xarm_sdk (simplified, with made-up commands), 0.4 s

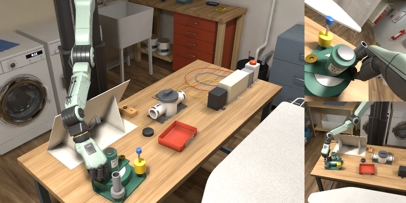R 726 -264 924, -4 -1 -100, 99 13 -4, 0, tips 5 44 148, 35 69 151, 9 53 84, -14 50 76. Base. Camera 1600 -532 1819, -73 43 -53, 51 86 -1
arm.set_servo_cartesian([725.8, -264.0, 924.1, -177.8, 0.0, 97.7])
arm.set_gripper_position(0)
arm.move_thumb(5.2, 44.2, 148.5)
arm.move_index(35.5, 69.2, 150.6)
arm.move_middle(8.6, 53.3, 84.3)
arm.move_ring(-13.6, 49.6, 75.6)
base.move(0.0, 0.0, 0.0)

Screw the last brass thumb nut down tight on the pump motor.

arm.set_servo_cartesian([725.6, -264.7, 924.0, -177.8, 0.0, 97.7])
arm.move_thumb(17.6, 45.3, 147.4)
arm.move_index(26.4, 66.1, 148.7)
arm.move_middle(8.6, 53.3, 84.4)
arm.move_ring(-13.6, 49.6, 75.7)
base.move(0.1, 0.0, 0.0)
